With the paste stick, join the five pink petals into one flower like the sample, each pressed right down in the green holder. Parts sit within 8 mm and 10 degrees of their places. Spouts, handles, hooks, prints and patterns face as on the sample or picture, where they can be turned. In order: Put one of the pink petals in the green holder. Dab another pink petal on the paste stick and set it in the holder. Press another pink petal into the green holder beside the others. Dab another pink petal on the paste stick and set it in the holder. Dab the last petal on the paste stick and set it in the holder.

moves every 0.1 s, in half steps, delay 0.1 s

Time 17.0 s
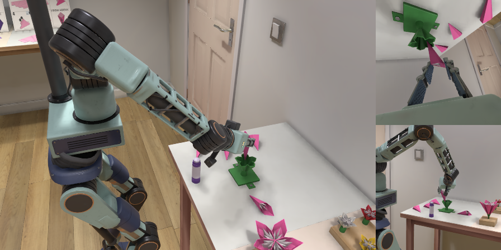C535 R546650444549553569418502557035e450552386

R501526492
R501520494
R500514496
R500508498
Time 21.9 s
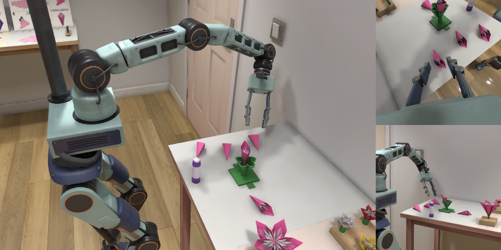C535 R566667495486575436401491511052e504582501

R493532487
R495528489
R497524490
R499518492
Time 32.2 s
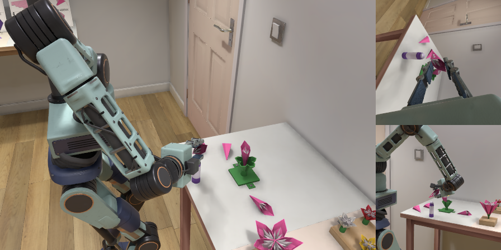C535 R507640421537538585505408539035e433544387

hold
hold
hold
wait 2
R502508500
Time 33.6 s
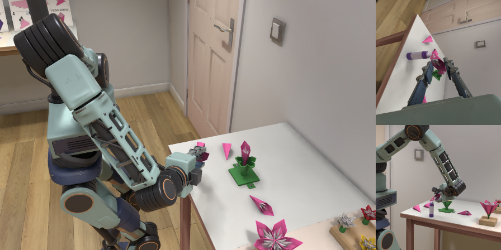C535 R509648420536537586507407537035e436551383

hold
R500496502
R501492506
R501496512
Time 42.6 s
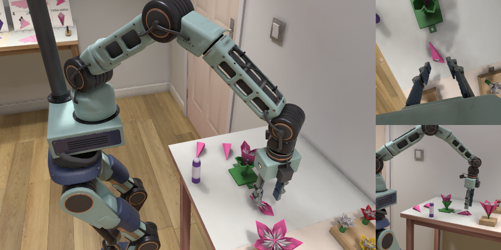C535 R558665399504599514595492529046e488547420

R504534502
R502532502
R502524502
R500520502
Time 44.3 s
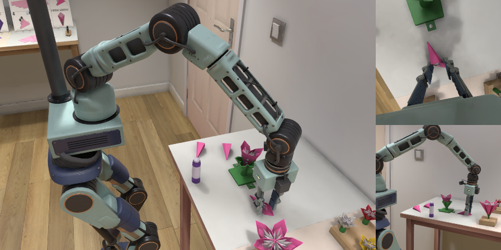C535 R558674400504599514595492530034e491551419

R500472500
R500472500
R500482502
hold
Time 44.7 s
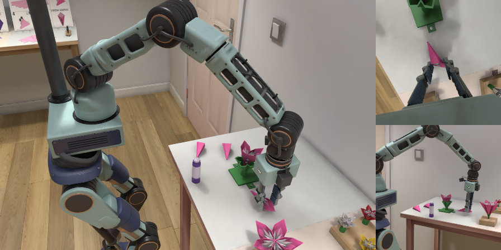C535 R558668400504599514595492530034e490548420

hold
hold
R505488494492504499500
R507476489484506501500
R511466491476506502500
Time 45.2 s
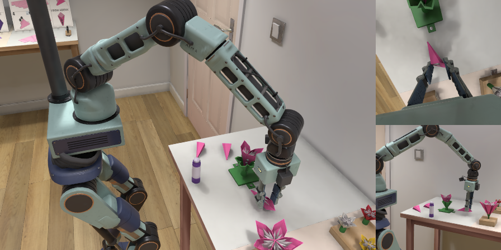C535 R559666399505599510596493529034e490546423

R513462495470508501500
R516454503464510501500
R515452513462510500500
R516452526460510498500
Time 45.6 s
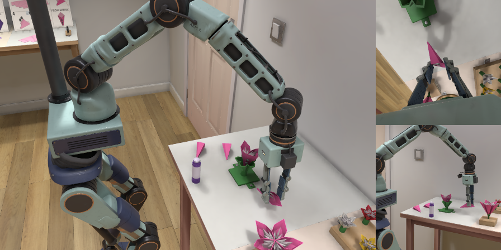C535 R562658399504599486597500524034e491539440

R513456537458512498500
R510460547460512498500
R507464555460510498500
R501468558460510498500
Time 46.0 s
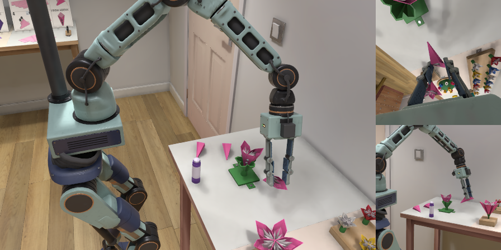C535 R564649407503591458599503515034e492537464

R494472562462508496500e494512604
R488474563462508496500e489516599
R481478558462510496500
R477482556464508495500
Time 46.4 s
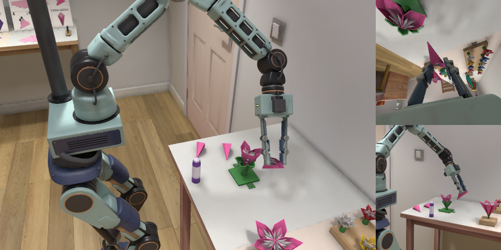C535 R562642420502575434600504508034e490540486

R475484548470506495500
R479486534476506498500
R484492525482504498500
R489498515490502499500
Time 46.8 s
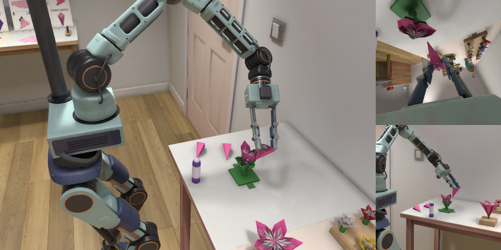C535 R557639430501559419600501503034e487545500

hold
R498500500498500500500
hold
hold
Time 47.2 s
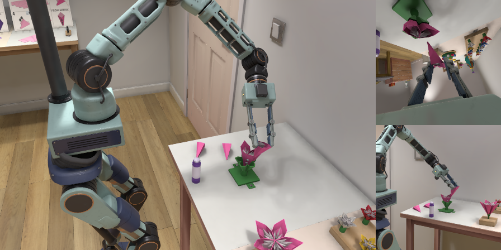C535 R556639431502556417600501502034e486546501

hold
hold
R496512502
R494526503
R491538505498500502500
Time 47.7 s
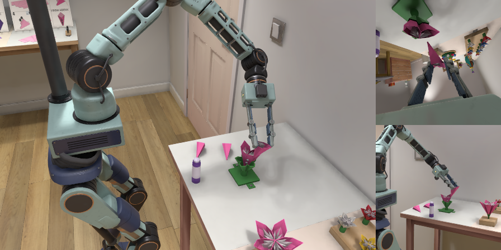C535 R556641431501556417600501502034e487547502

R491546507
R491548509
R491546511
R491540509
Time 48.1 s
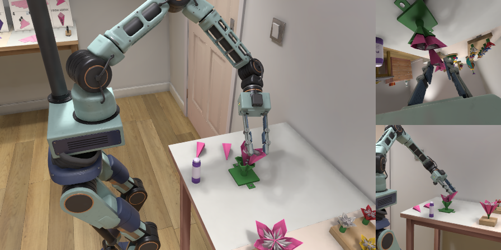C535 R554650433501555417600502502034e489553506

R493532507
R495522506
R497518506
R498512504
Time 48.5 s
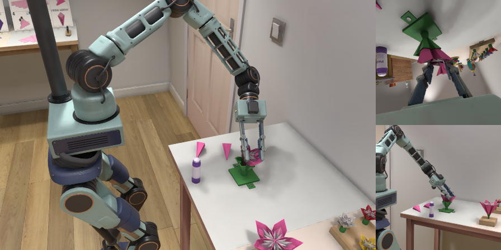C535 R552656434501555417600501502034e490557507

R499512506
hold
hold
hold
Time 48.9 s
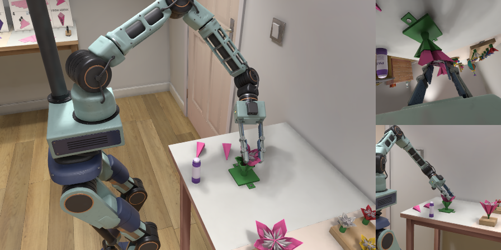C535 R552657434501555417600501502034e490557507

R501506506502500502507
hold
hold
R503504506500498500500
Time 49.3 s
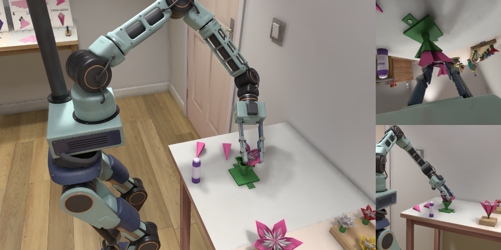C535 R552657434500556417600501501041e491557507

hold
hold
hold
hold
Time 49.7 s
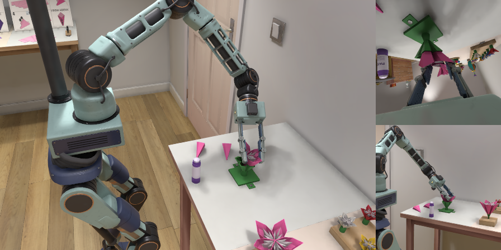C535 R552658434501555417600501502041e490557507

hold
hold
R502498504
R502494502
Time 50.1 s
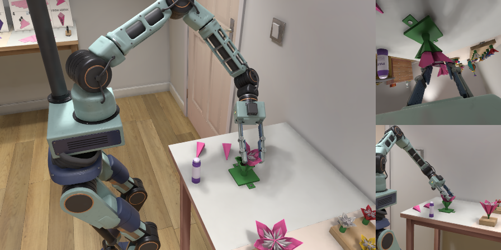C535 R552658435501555417600501502041e490557507

R502492502
R500492500
R500494500
hold
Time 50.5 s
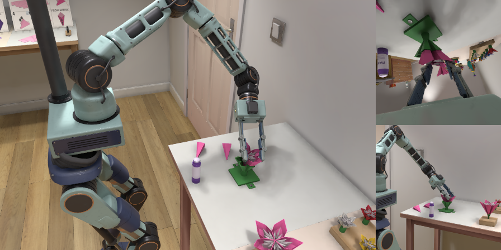C535 R552656435501556417600501502041e490556507

hold
hold
hold
R500502500
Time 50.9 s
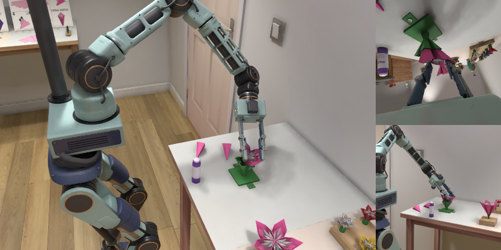C535 R552656435501556417600501502041e490556507

R500502500500500500493
R500502500
hold
hold
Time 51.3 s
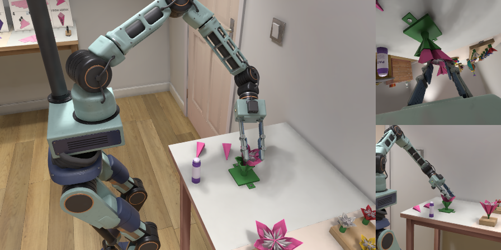C535 R552656435501556417600501502035e490556507

hold
hold
R500500500
R500498500
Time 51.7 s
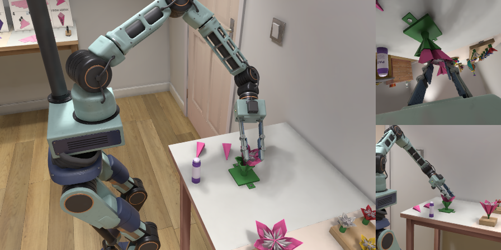C535 R552656435501556417600501502034e490556507

R500496500
R500494500
hold
R500498500
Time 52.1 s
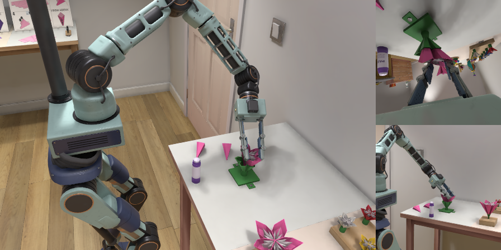C535 R552655435501556417600501502034e490555507

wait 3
R500502500
R500506500
R500508500
R500506500
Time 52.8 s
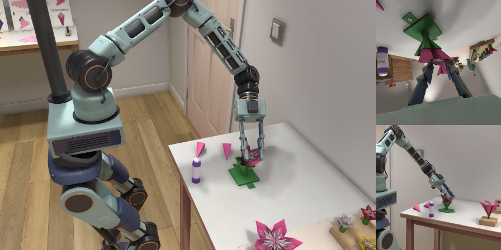C535 R552656435501556417600501502034e490556507

hold
R500504500500500500507
hold
hold
hold
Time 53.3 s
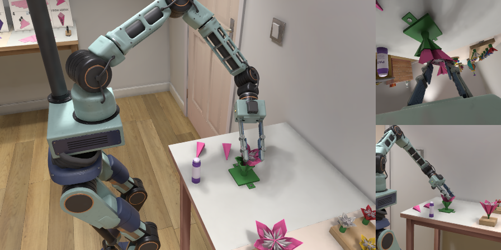C535 R552656435501555417600501502041e490556507

hold
hold
R500492502
R500482502
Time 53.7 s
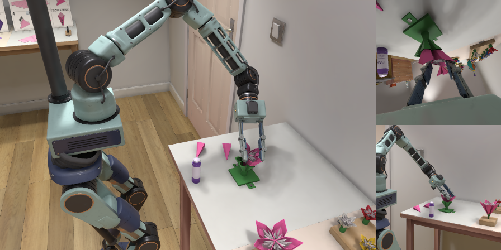C535 R552656435501555417600501502041e490556507

R500472500500500502500e493476487
R500468500502498504511
R498462504501494512500
R497456508502488524500
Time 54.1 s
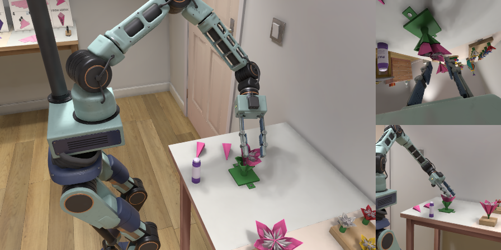C535 R552650435501556417600504504046e488550505

R497456514503480536500
R494460520504472547500
R493466530505466559500
R493472537504464565500
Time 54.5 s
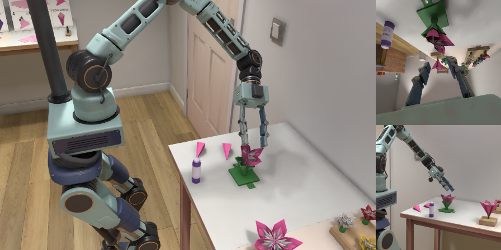C535 R551641439498558419592533521052e485543499

R492482541506462567500
R488490545508460567500
R488498547510460567500
R487506549510460567500
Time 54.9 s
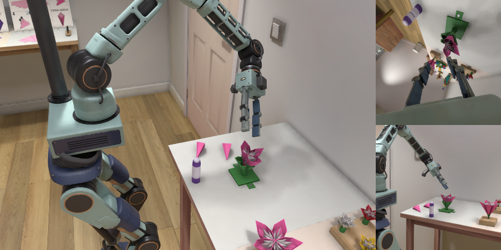C535 R549637448493560420556569546052e485541496

R489514551510460565500
R489520551510462563500
R487526551512462563500
R487530551514460562500
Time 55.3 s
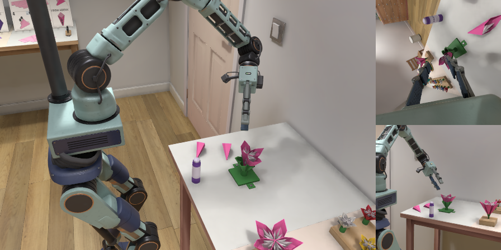C535 R546640460487561422501579561052e489544495

R489534551515460560500
R487538549514460562500
R490542545517460560500
R490542543517462560500
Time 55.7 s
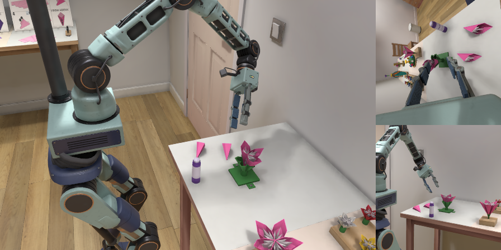C535 R543648471482562424449561561052e493551496

R490544539519460560500
R493546537519460558500
R493544531519462556500
R494540526517466550500
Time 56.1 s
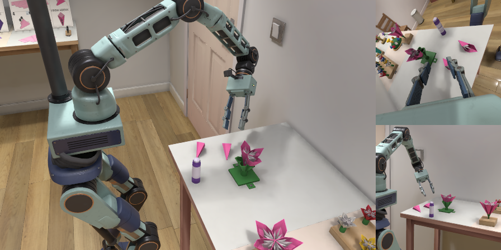C535 R541657479477563426414522546052e499560496

R494532518514474540500
R497524512512480527500
R499514506507488515500
R500506502503494506500
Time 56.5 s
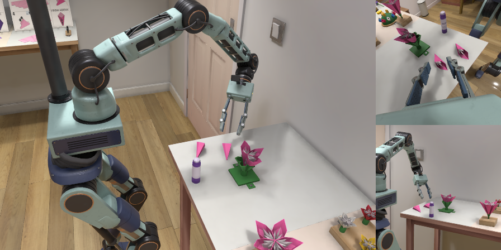C535 R540664483473563427405494530052e502565495

hold
R500500500500500502500
hold
R500500502500500500500
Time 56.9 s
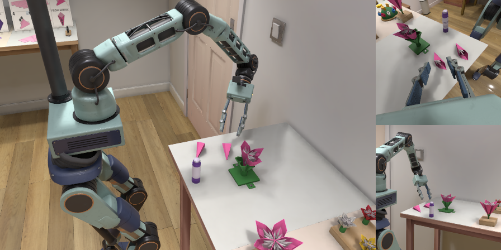C535 R540664483473563427404491528052e502566495

hold
R500500500
hold
hold
R496508496
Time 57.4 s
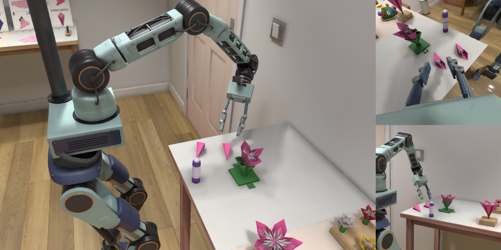C535 R540664483473563427404492528052e502566495

R495518491500500500494
R493528487500500502500
R491532485
R492530483
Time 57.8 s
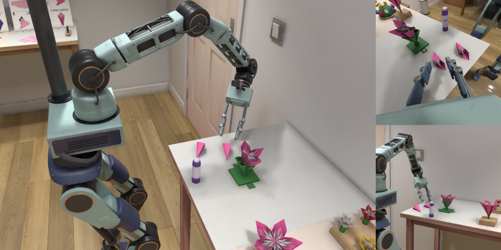C535 R539670480472563427405491528046e503568495

R493528485
R495524487e507508489
R497518490
R499512494502500500500
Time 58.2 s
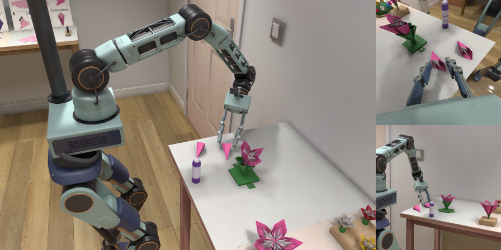C535 R538675477472563427405491528046e504570493

R498508496
hold
hold
R500500500500500500488
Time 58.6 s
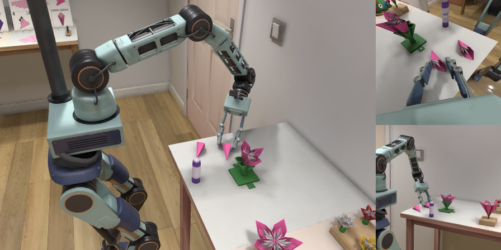C535 R538676477472563428405491528046e504570493

hold
hold
hold
hold
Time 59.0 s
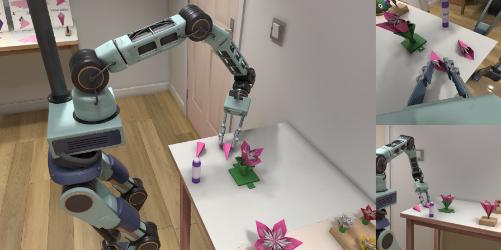C535 R538676477472563428405491528035e504570493

hold
R500490500
R500480500
R500472500
R500472500
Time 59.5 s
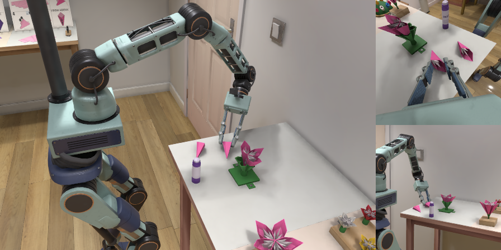C535 R538672477473563428404491528035e503567492

R500482500
hold
hold
hold
hold
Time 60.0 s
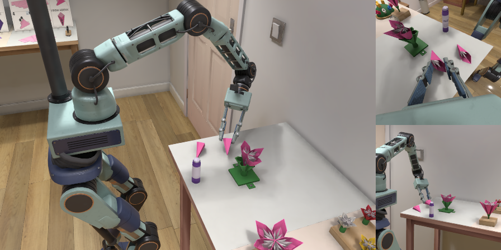C535 R538670477472563428405491528034e503565492

R496492496493506487500
R493482491486514473500
R487472487482520460500
R484468480479524450500
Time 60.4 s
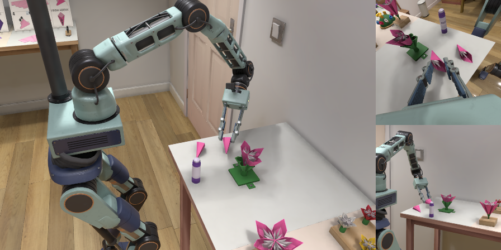C535 R536666475477561424408511537034e500561495

R480464476477526442500
R477460472476528437500
R473460467478530436500
R471464465478528434500
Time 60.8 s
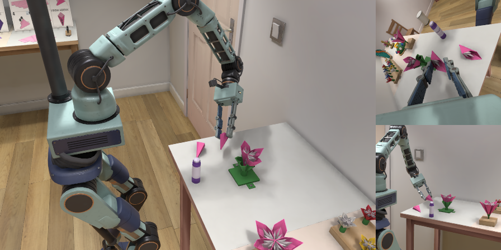C535 R531658469488556418432556548034e491550500

R469466463480526434500
R467468461482526432500
R466468459484526430500
R465470461484522432500e460478522
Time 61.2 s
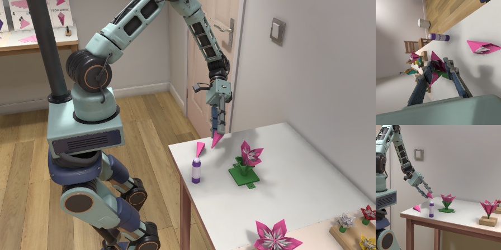C535 R524651460499548412480586547034e480543506

R465474461486520430500
R466478459487520428500
R465480461489520427500
R467484463491518427500
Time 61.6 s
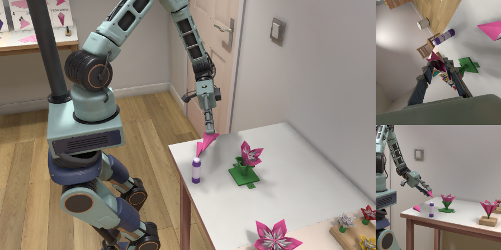C535 R517646451509538408533586538034e472541513

R471486465493514425500
R473490469493514423500
R476496474495512427500
R482498478496508433500
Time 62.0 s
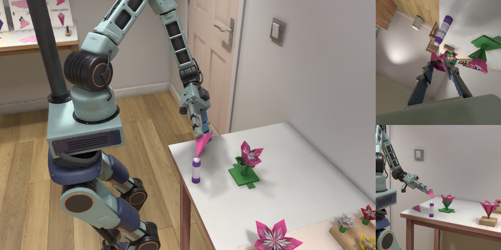C535 R511644444517526405578556529034e464546523

R485500485497506445500
R489500489498504460500
R497502494498502478500
R498500498499502490500
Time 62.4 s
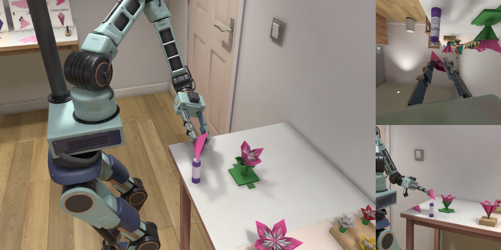C535 R509644441521518404592530526034e460553531

hold
hold
hold
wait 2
R500512498502500500500
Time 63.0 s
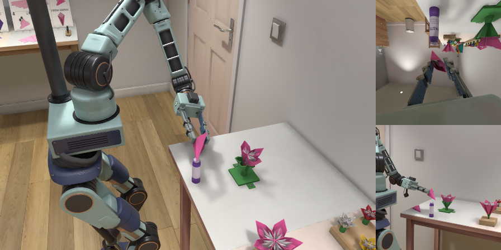C535 R509644442521518404592528526034e460554531

R502524496504500502500
R504528496504500502500
R504526496504502502500
R502522498
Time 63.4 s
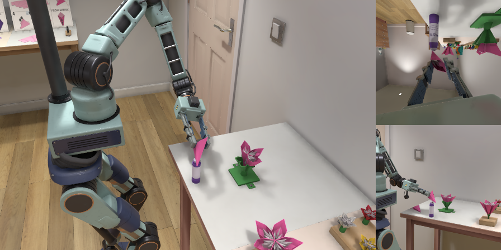C535 R509649441520520404592529526034e463557532

R500516500
R500510500
R500502498
R500494496
